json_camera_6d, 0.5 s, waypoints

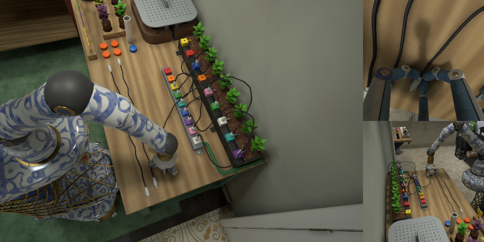R -70 177 940, -9 41 91, 97 -17 18, 11, tips 0 -16 132, 6 4 132, -14 8 132. Base. Camera 929, 9 -41 -90
{"arm": {"position": [-0.070, 0.177, 0.940], "rotation": [-0.226, -0.894, 0.387, 0.970, -0.169, 0.176], "gripper": 0.011, "thumb": [0.000, -0.016, 0.132], "index": [0.006, 0.004, 0.132], "middle": [-0.014, 0.008, 0.132]}, "base": [0.000, 0.000, 0.000]}

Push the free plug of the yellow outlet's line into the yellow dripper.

{"arm": {"position": [-0.071, 0.178, 0.942], "rotation": [-0.226, -0.894, 0.386, 0.970, -0.168, 0.178], "gripper": 0.008, "thumb": [0.000, -0.017, 0.132], "index": [0.001, 0.001, 0.133], "middle": [-0.015, 0.009, 0.132]}, "base": [0.000, 0.000, 0.000]}
